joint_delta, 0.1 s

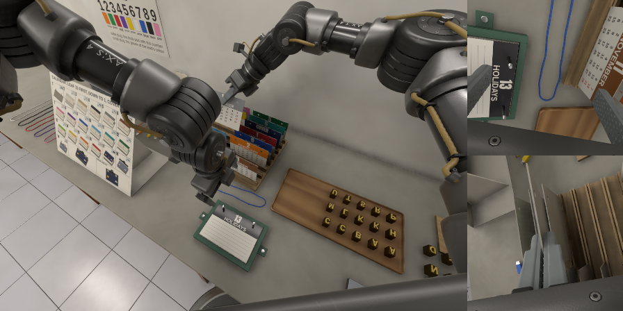R joints 102 20 -102 72 -47 25 -70, 672 -39 221, 15 61 -78, 74 -59 -32, 1. L joints 116 -1 -113 124 -56 -7 86, 412 -11 136, 23 -17 -96, 77 -58 29, 110. Torso joints 742. Base. Head -6 50. Camera 128 -9 584, 64 -7 -76, -11 -99 0

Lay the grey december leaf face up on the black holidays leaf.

R472539532536504538530499 L513561498497524425432500 B500500500 E500500
